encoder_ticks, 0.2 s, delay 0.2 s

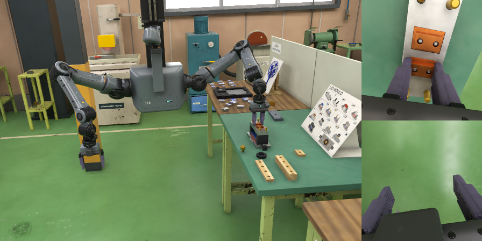R joints -36 127 8 124 -47 7 142, 363 -393 782, 0 0 -100, 0 -100 0, 94. L joints 8 124 -19 116 -66 26 -71, 327 534 924, 0 0 -100, -8 -100 0, 33. Torso joints 267. Base. Camera 1852 -91 1574, -93 11 -36, 14 99 -4
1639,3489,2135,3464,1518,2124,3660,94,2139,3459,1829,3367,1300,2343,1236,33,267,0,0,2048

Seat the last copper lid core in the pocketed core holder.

1637,3489,2135,3464,1519,2124,3660,94,2140,3461,1830,3367,1299,2345,1236,43,268,0,0,2048
